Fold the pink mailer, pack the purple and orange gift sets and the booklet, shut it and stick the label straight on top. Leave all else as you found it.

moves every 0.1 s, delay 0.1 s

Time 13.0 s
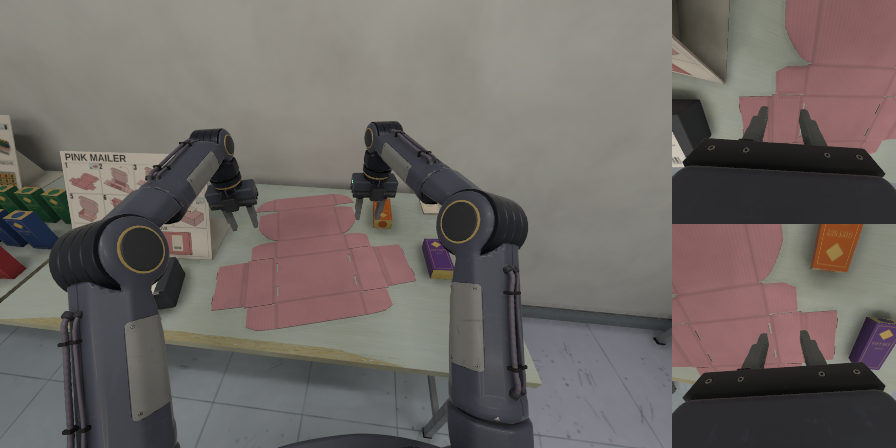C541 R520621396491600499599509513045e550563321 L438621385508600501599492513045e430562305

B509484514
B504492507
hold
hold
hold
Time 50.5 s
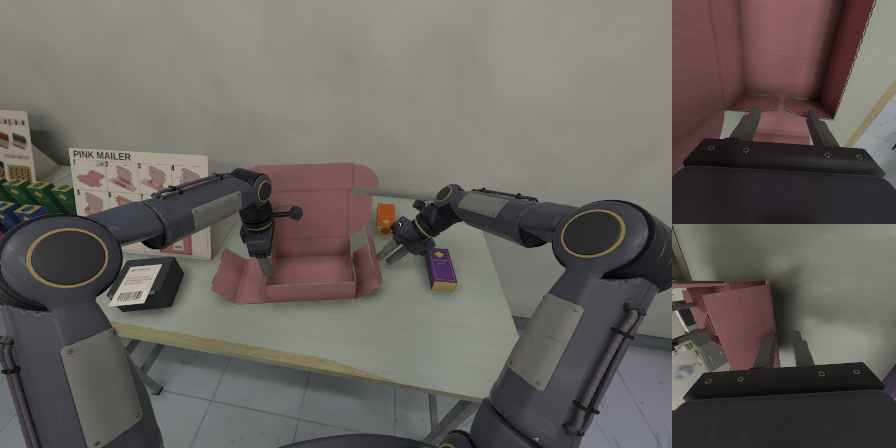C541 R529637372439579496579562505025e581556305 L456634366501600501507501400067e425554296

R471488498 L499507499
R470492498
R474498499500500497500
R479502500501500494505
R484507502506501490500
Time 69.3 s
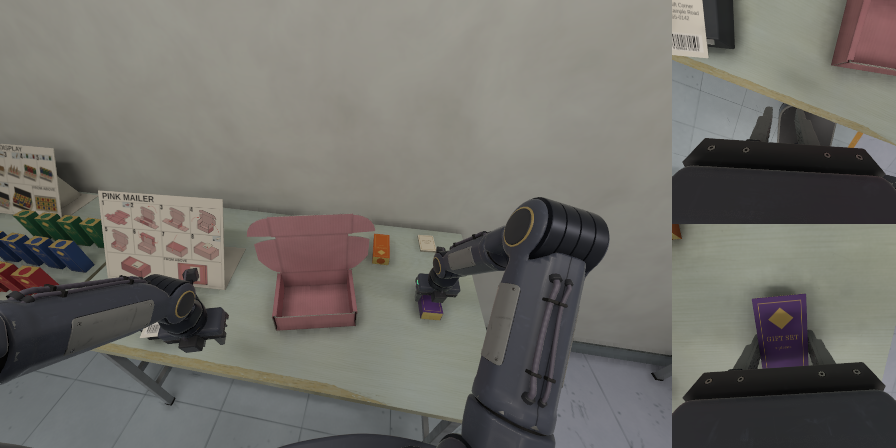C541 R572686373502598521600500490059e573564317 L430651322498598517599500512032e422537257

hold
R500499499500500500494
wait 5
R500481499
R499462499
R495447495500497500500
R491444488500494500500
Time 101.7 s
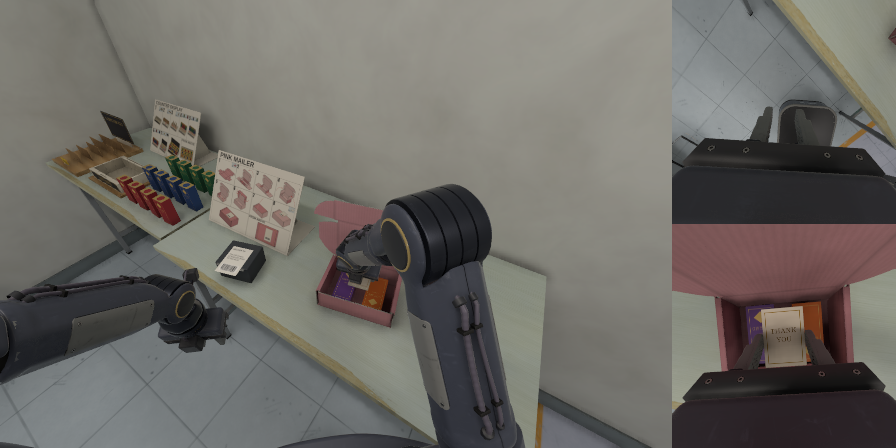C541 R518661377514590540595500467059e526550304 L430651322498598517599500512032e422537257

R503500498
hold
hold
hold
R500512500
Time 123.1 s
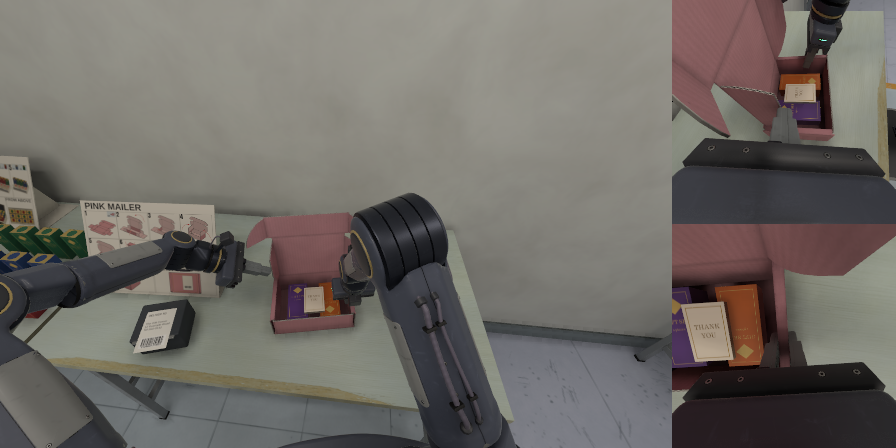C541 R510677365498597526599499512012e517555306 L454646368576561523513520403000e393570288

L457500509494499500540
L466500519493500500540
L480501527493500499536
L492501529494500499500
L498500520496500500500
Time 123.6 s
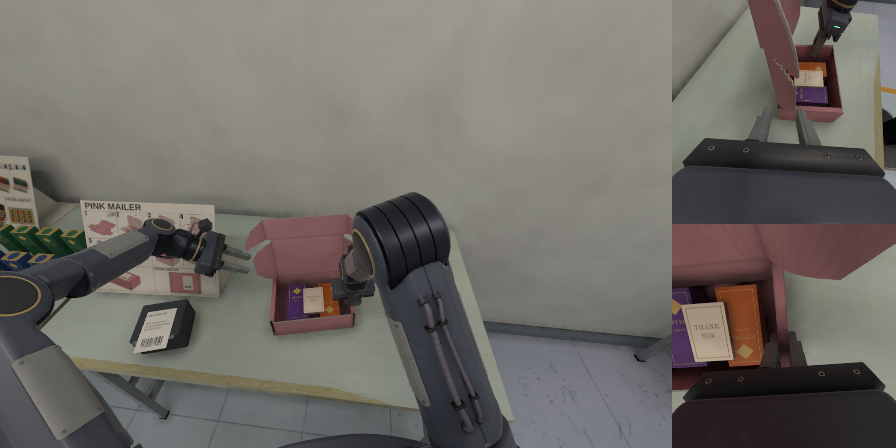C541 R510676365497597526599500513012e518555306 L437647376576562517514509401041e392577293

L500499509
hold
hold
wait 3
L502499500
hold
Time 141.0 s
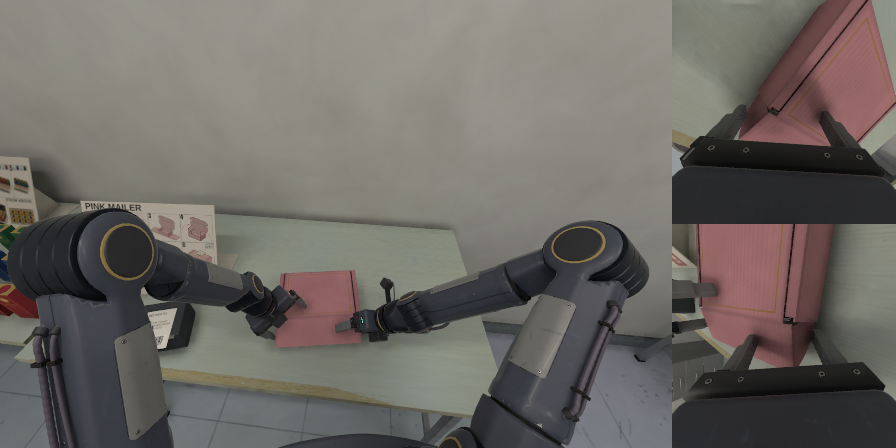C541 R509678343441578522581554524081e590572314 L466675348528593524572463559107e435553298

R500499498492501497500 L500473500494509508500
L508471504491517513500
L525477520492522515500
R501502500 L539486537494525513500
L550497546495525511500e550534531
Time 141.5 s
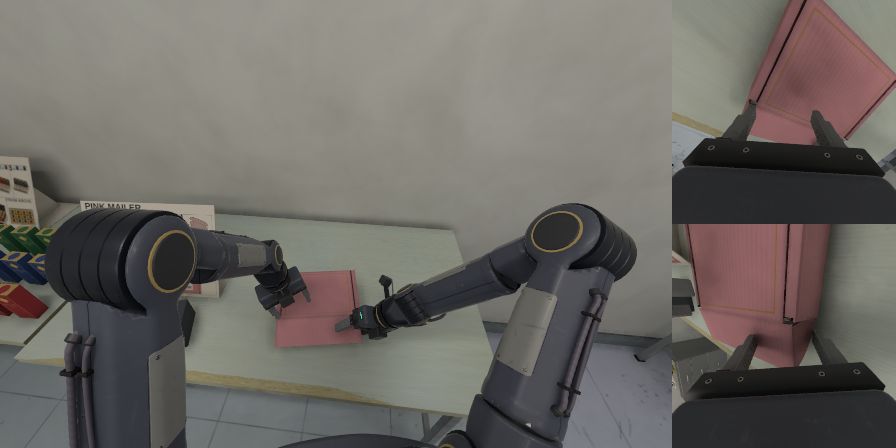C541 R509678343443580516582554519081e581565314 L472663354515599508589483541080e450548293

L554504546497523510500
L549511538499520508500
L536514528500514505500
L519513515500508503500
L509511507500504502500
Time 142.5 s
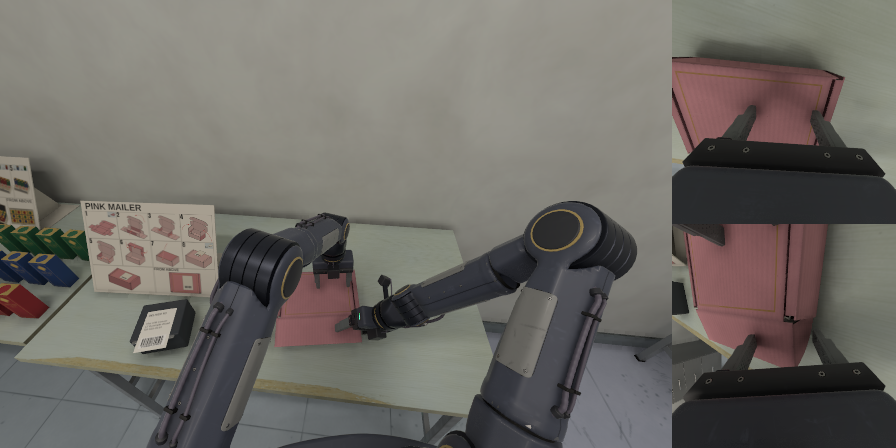C541 R509677343449584520586548519081e579564314 L497670374500600500600500506079e474572310

R505505496502506482500
R502509494502505483500
R499513493502504484500e450493504
R499515495503504486500e461502509
R499513501504503490500
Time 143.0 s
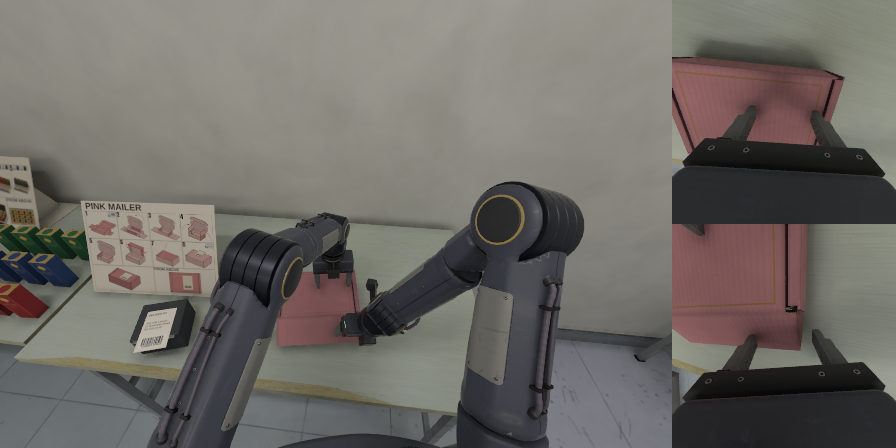C541 R510679341475592529597522513080e557554313 L497670375500600500600500506079e474572311

R500511506503503492500
R500510509501502493500
R500508512500502494500
R500507514
R500506517 L499510498
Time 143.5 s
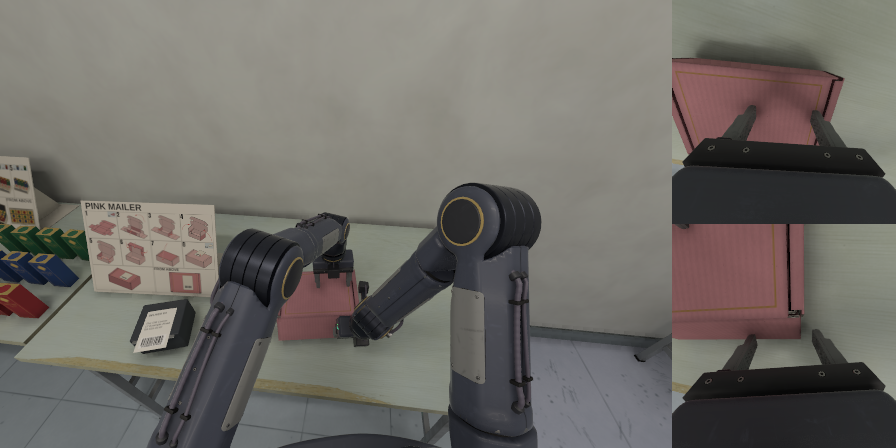C541 R510683344485593533599512511080e547555315 L497670375500600501600500506079e474572311

R500503519
R499500516501502499500
R499499512
hold
R500498507
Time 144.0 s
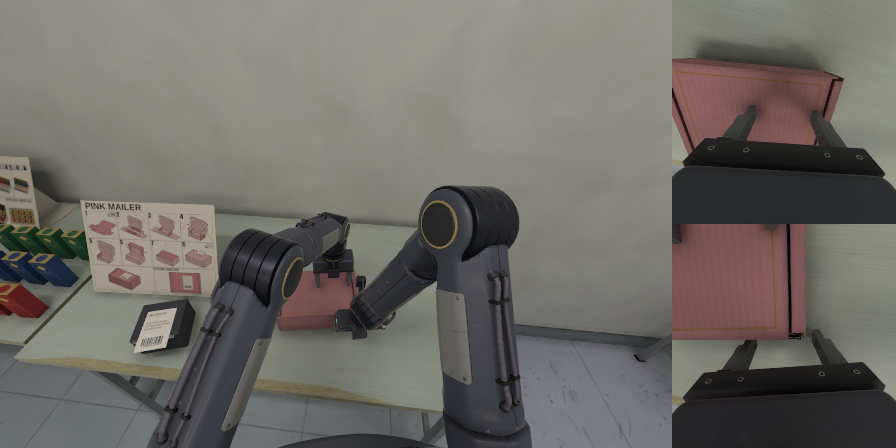C541 R509684349487594532599510511080e541556316 L497669375500600501600500506079e474572311

hold
hold
R500488495 L497491496
R501477484502502500460e504481478 L494473494499500500460
R501469480501501500460e500473467 L486461491500500500460
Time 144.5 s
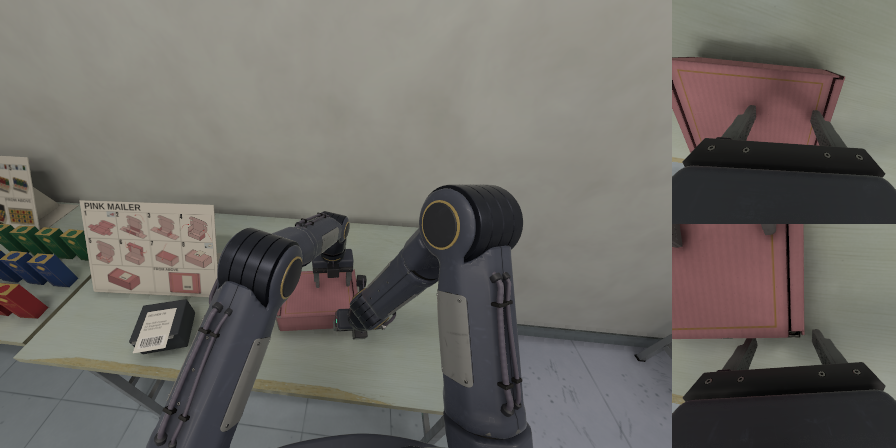C541 R510681346487594533599510511080e540554313 L496667374500600500600500506080e474572309

R501466487501501500460e504475467 L478464486500500500460
R501464493e522480472 L472468485500500500460
R509462497500500500460e548487476 L466468482500500500468
R522458501499500500473 L458464478
R534459506 L459466478
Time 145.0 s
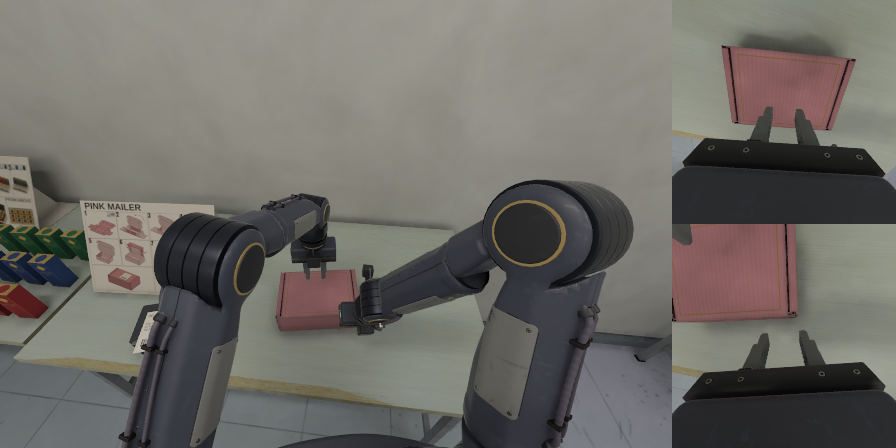C541 R513663342487593534599510510040e551543297 L483649367500600500600500506025e465557300

R541464511 L465473481
R537476512 L480486489500500500500
R529483510
R517490506 L498499499
R508495503
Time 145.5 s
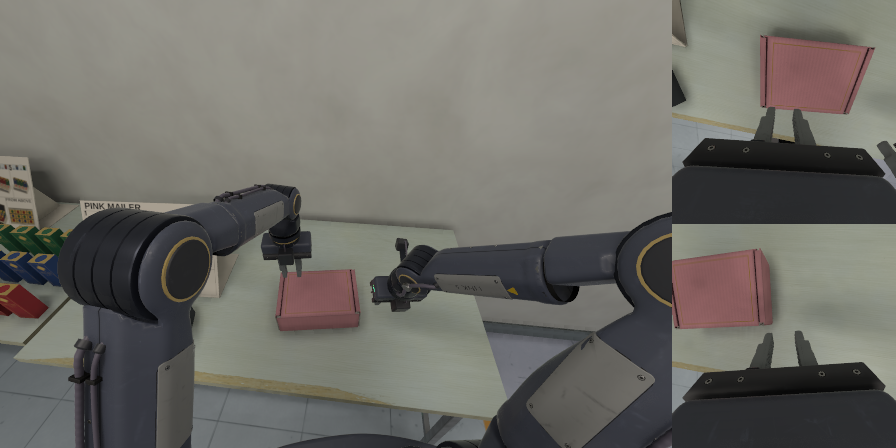C541 R530648347487593533599510510030e572540282 L471640361500600500600500506025e455547291

R503498501
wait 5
R499500499 L499500499
hold
hold
hold
B499500502
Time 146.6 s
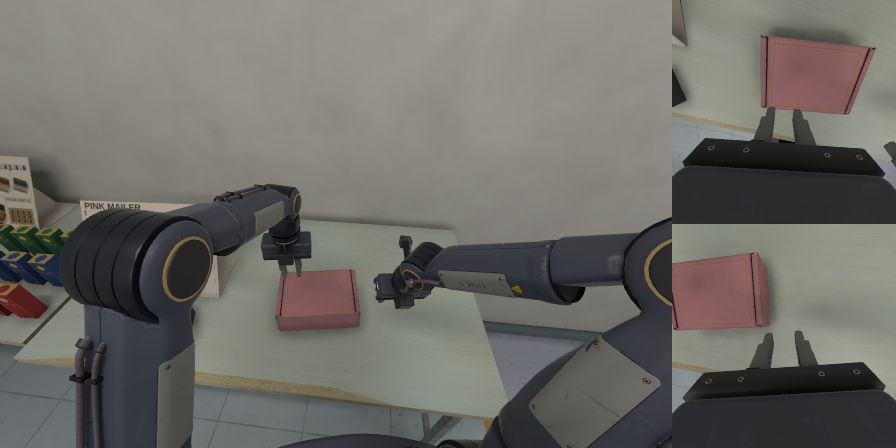C541 R532648348487593533599510510030e573540281 L470640361500600500600500506025e455547291

B494498512
B485495529
B476492546
B469490558
B466489564
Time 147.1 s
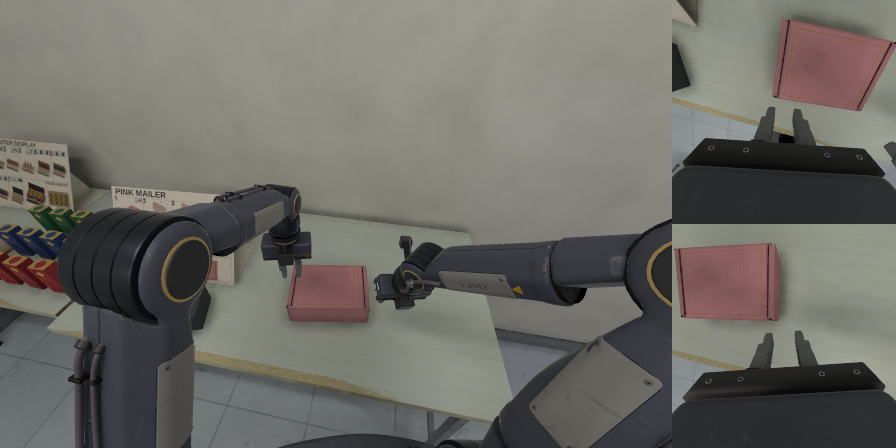C541 R532648348487593533599510510030e573540280 L471640360500600500600500506025e455547293

B466489566
B470490560
B476492548
B484495531
hold
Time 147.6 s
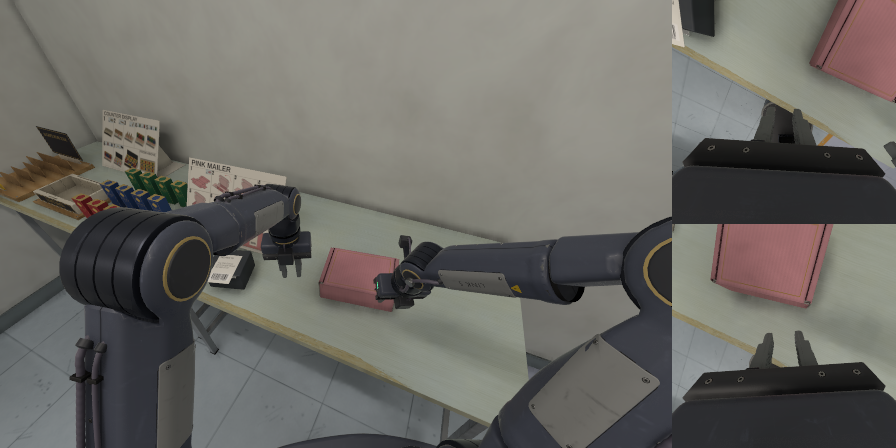C541 R531648349487593533599510510030e573540282 L470640361500600500600500506025e455548293

hold
hold
hold
hold
hold
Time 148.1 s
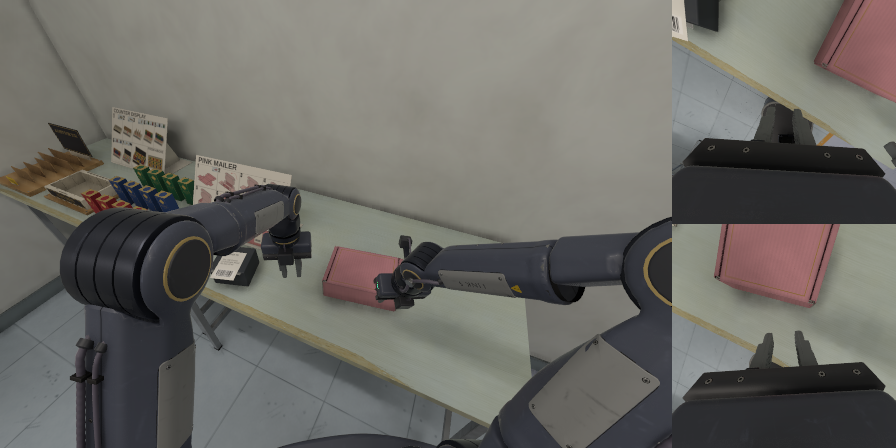C541 R532648348487593533599510510030e573540281 L470640361500600500600500506025e455548291

L499501500
L497504501500502499500
L494507502501504499500
L491510504502505498500e489503506
L489513505502506498500e484504508
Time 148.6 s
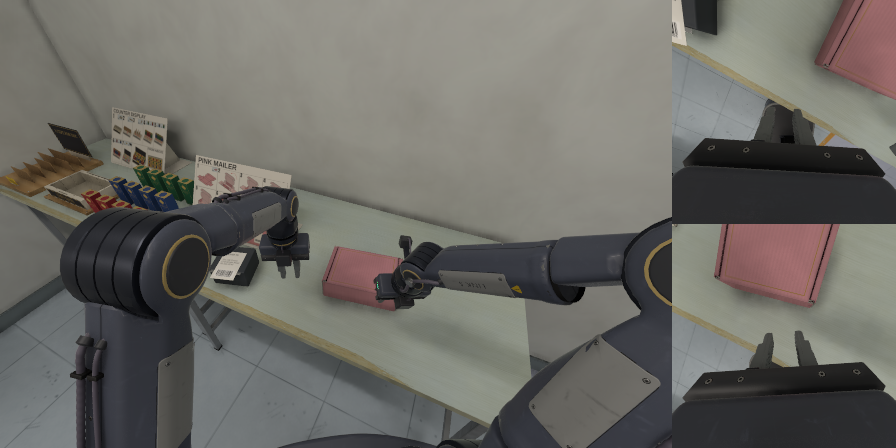C541 R532648348487593533599510510030e573540281 L469642362501600501600499503025e454548292

L486517506503508497500e481506509
L485519507504510497500e478507509
L483521508505512496500e474508510
L483521508506513496500e472509509
L481522508508514495500e468510508
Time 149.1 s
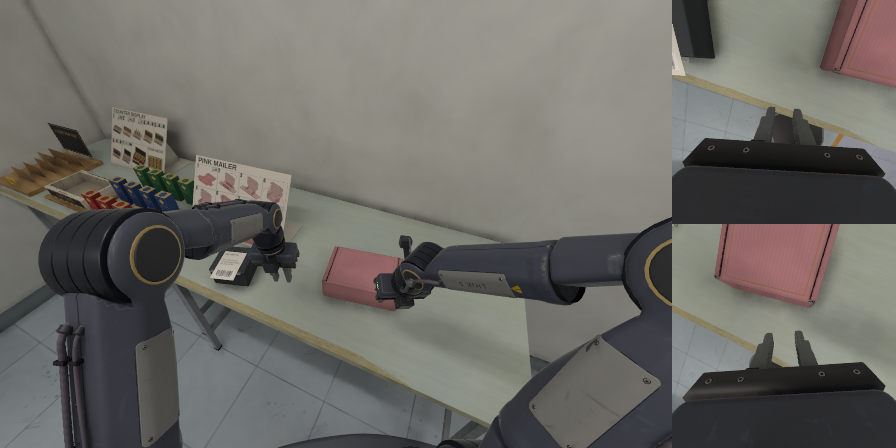C541 R532648348487593533599510510030e573540281 L462652366507600507599494485025e444551296

L481521509510514495500e465511506
L481519510511515495500e463512504
L481517510513516496500e461513502
L481514510515516496500e460513498
L481510510517516497500e459513495
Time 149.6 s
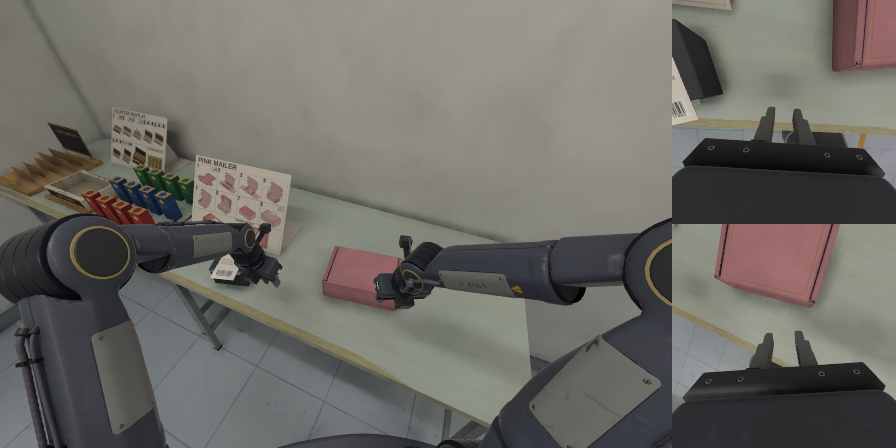C541 R532648348487593533599510510030e573540281 L452662371519596522590492457025e425557299

L480505511519515498500e457514491
L479500510521515499500
L475498509523515502500
L471497505525516506500
L468498499527517510500
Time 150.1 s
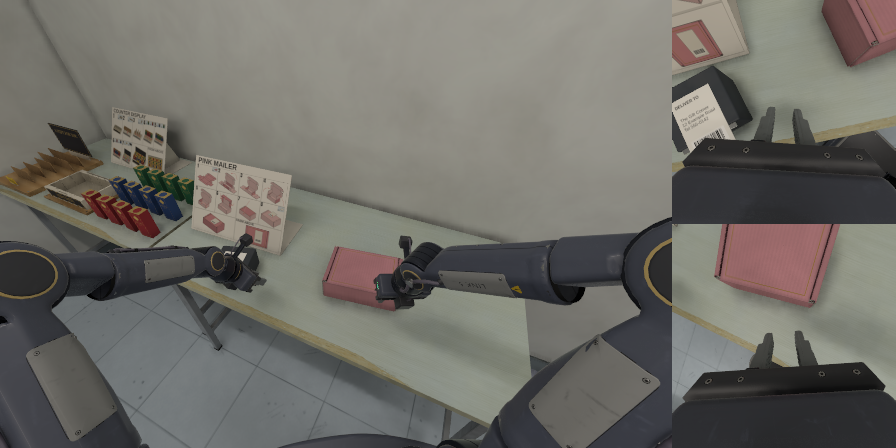C541 R532648348487593533599510510030e573540281 L440664377529583548574513434025e404564294

L467498493527516513500
L467495490527515516500
L469492487526513519500e474509473
L472489486524511519500e477508472
L474486485523508519500e480508473
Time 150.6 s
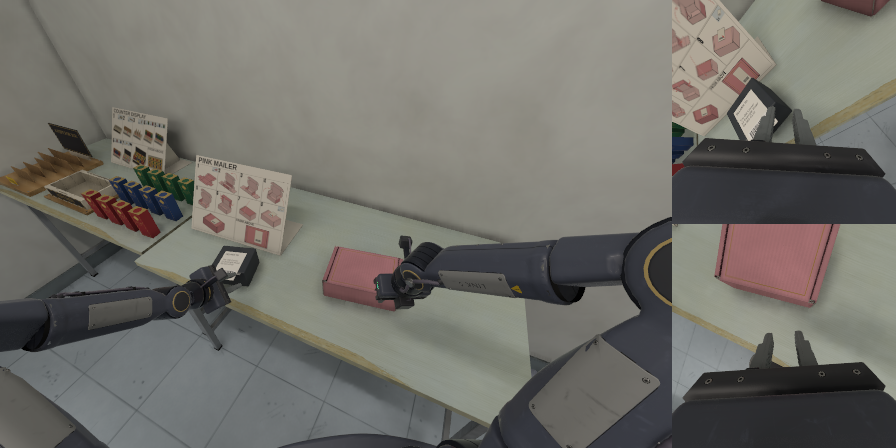C541 R532648348487593533599510510030e573540281 L424662372526561575544562435025e387569280

L478484485521507519500e483507474
L481484484519505519500e486505476
L483483485517503517500e488505478
L486483485515502515500e490504480
L488485487512501513500e493503483
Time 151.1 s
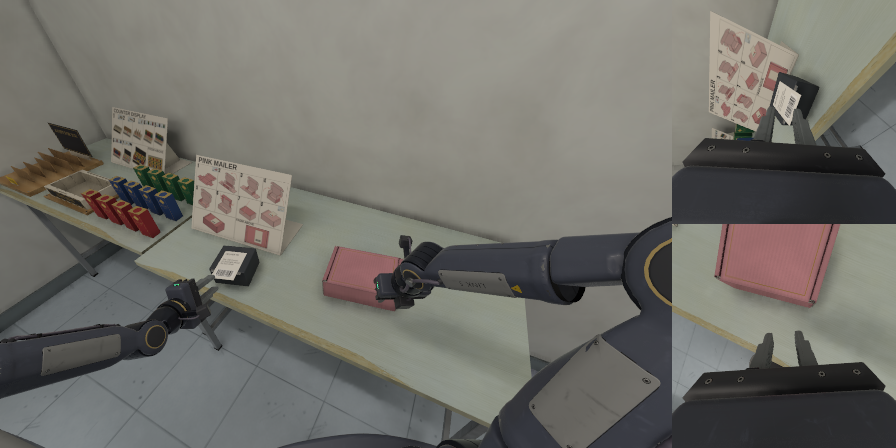C541 R532648348487593533599510510030e573541281 L413654365517539591513590459025e379572267

L490488489510500511500e494503486
L493490491508500509500e496503489
L496492493505500507500e497502492
L498495496503500503500e498501496
Le499501499
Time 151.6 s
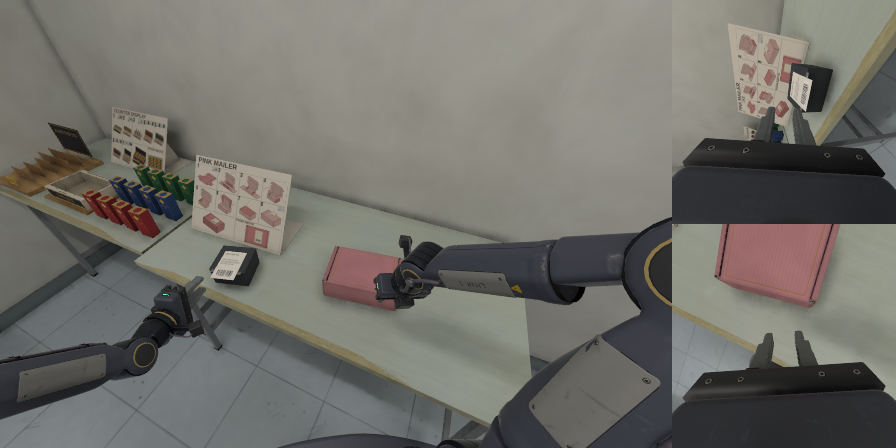C541 R532648348487593533599510510030e573541281 L409648360512528595497596472025e377573260

hold
hold
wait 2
L501502501
L501518509503500501500
L501536519506500500500
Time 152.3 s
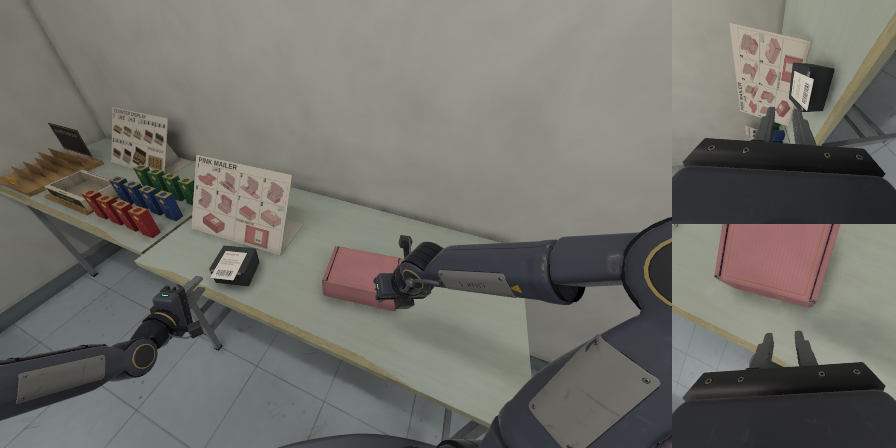C541 R532648348487593533599510510030e573540281 L408649360512527595497596473025e376573260

R500500500 L502543525507500499500e481562529
L504539527507500499500e487560526
L505528525505500500500e496546524
L504519523503499500500e500531519
L503508522e504516517
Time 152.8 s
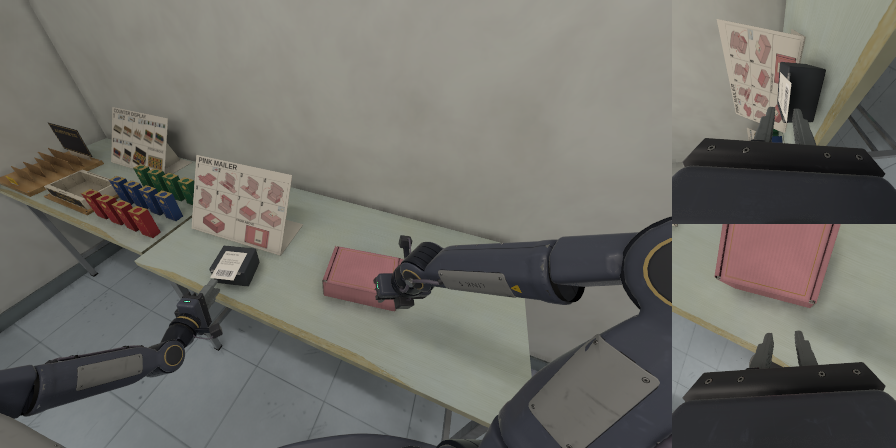C541 R532648348487593533599510510030e573540281 L410667373512517598498599483025e369600273

L504502522
L503499518500500500500
L502499513
L501498506
hold
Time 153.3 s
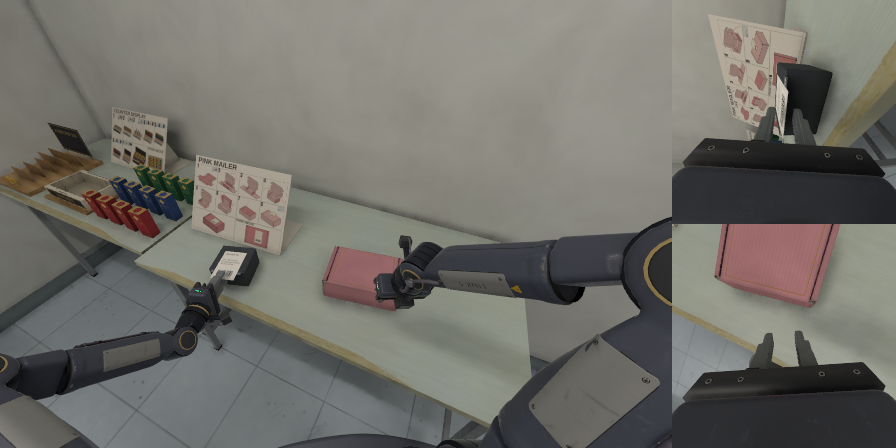C541 R532648348487593533599510510030e573540281 L411670383512516598498599484025e372605280

hold
L501499499500500500475
hold
hold
hold
hold
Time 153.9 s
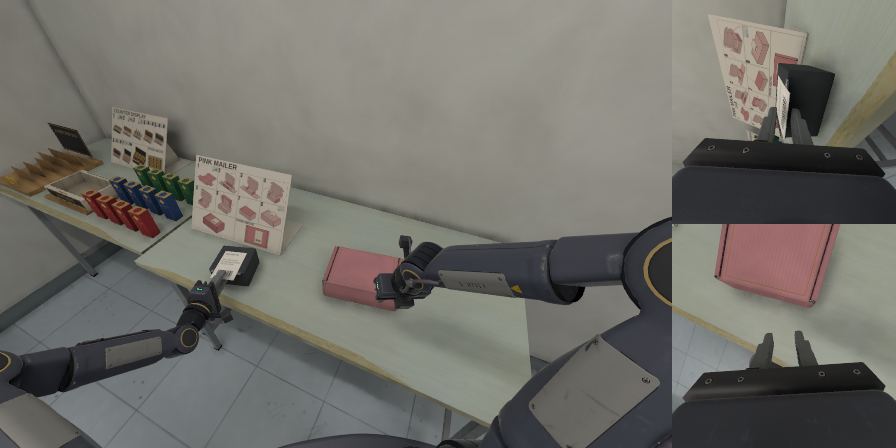C541 R532648348487593533599510510030e573540281 L411669384512516598498599484013e372605281

hold
L500502499
hold
L500502499
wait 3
L500500498
L500497497
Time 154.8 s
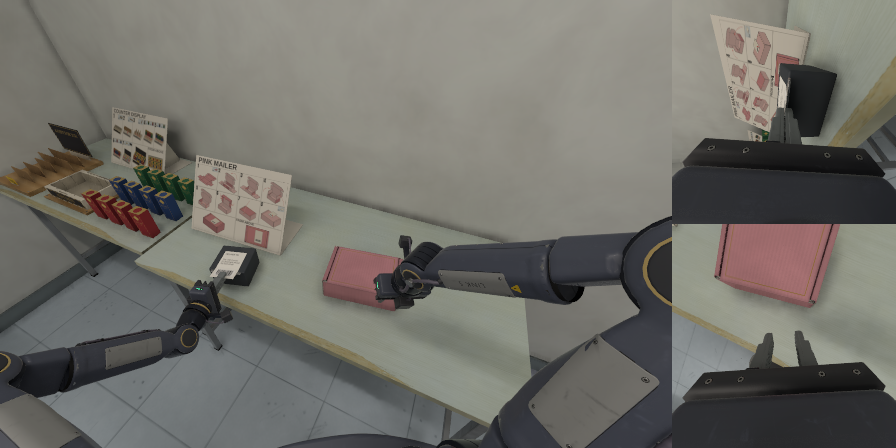C541 R532648348487593533599510510030e573541282 L411669384512515598498599485000e372605281

L499494493
L499489489
L498482485
L498475483
L498469480499500501500e500468479
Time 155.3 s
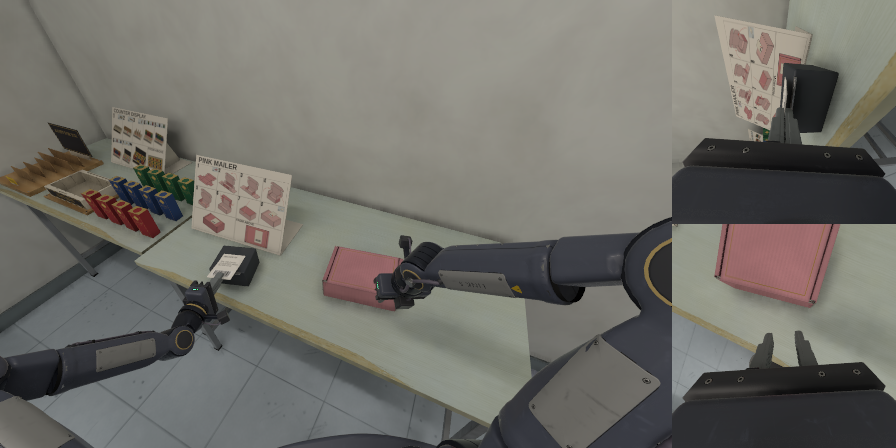C541 R532648348487593533599510510030e573540281 L410665380511516598498599484000e371600277

L499465476
L503467473499500500500
L511471472
L534479483
L556488496
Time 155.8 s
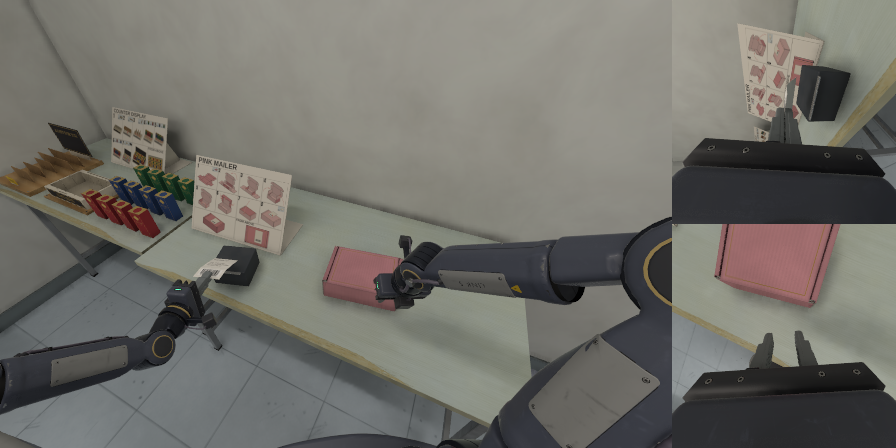C541 R532648348487593533599510510030e573540282 L411649368511518598498598482000e374582266

L568495507e518506548
L570499510500501500500e521513554
L570499510500502500500e526515555
L570499510500502500500e533514555
L571500510499503500500e538515552
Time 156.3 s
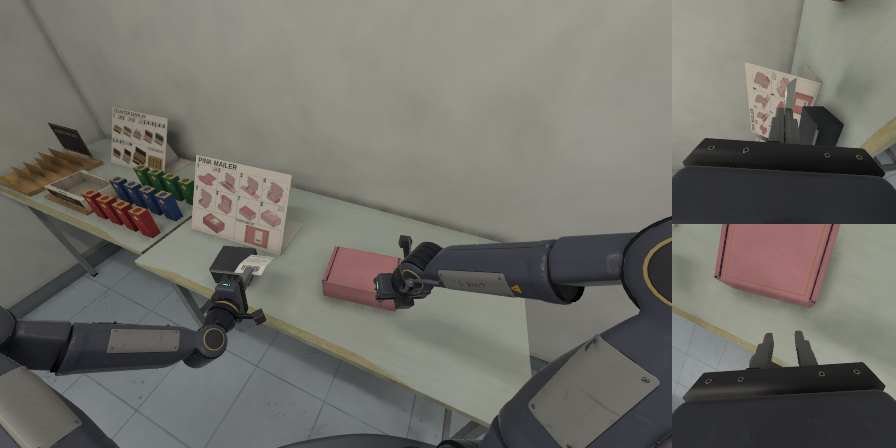C541 R532648348487593533599510510030e573540281 L443646370512518598497598483000e384583288

L570502510499504500500e541515547
L570503509499504501500e545516544
R502499501500501500500 L569504508499503501500e548517540
R510495513497507498500 L569505508499503500500e550516535
R521491528495513496500 L570507507499504500500e552517530
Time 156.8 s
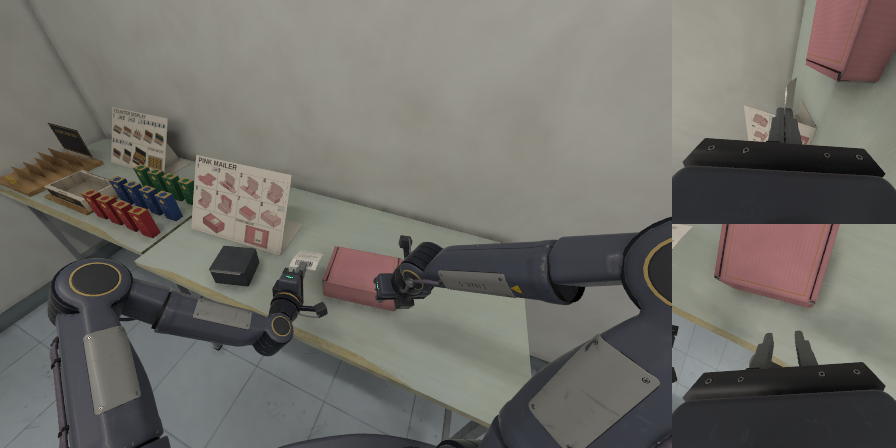C541 R532648348488593533599510509030e573540281 L480647376518519596496598481000e406591313

R529487540492518495500 L568508507499504500500e553519525
R532485544491520495500 L566507506499504500500
R526487537493516496500 L552506505e550501511
R518491525496510497500 L535503503e539496505
R510494513499505498500 L520500501
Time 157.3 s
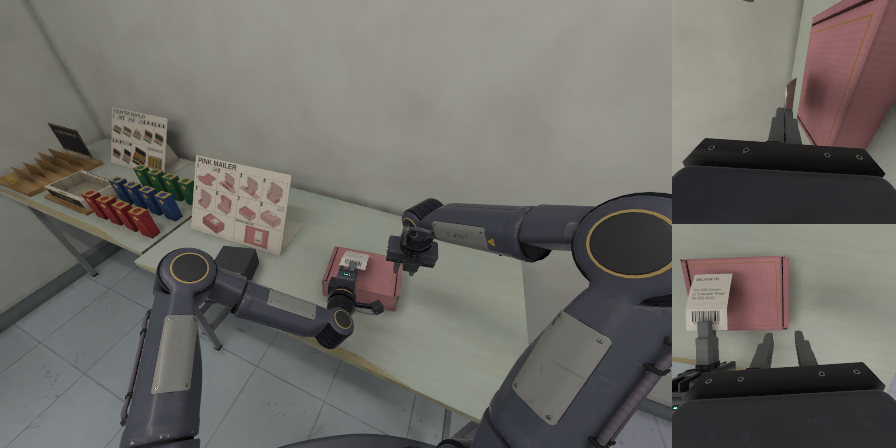C541 R545642367503598522598502480030e571545292 L514652380523521595494598479000e433598325

R503497506500502499500 L507500500
R500499501 L501500499
hold
hold
hold
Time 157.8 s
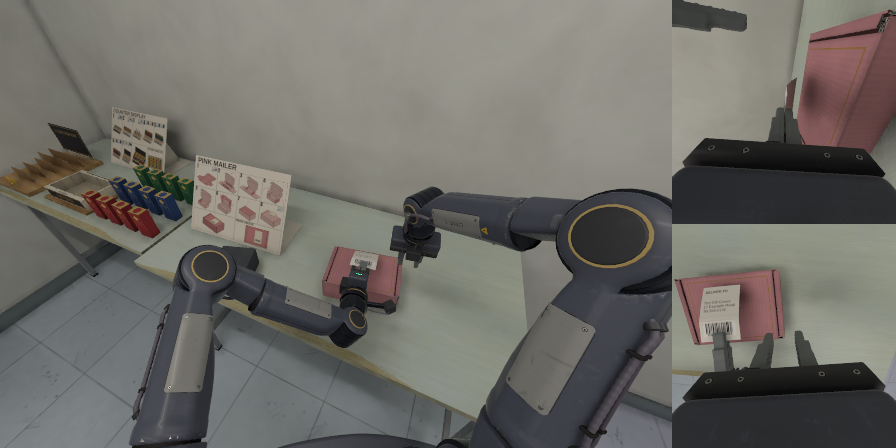C541 R548641371505598520597500475030e571546295 L519652380524521595494598480000e440597325

hold
R499498499
L498498499
hold
L499499499
hold
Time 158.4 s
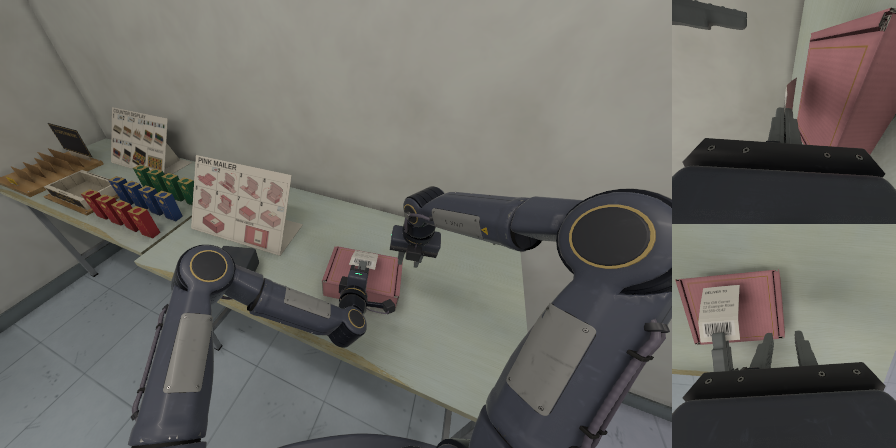C541 R548641371505598520597500475030e571546295 L519652380524521595494598480000e439597325

R499499499
R493501507 L500501497
R483504522 L500504495502501500500
R475509533 L499506495
R472512537500501500500 L498505497501500499500
R472513536 L499503498
